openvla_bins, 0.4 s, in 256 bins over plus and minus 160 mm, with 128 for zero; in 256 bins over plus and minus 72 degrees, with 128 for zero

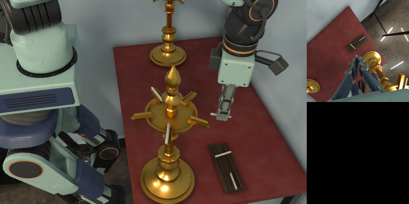R 165 22 710, -1 70 71, -21 69 -69, 5. Base. Camera 1466, 0 -70 -71

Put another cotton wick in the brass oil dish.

106 107 64 128 138 136 0 128 128 128
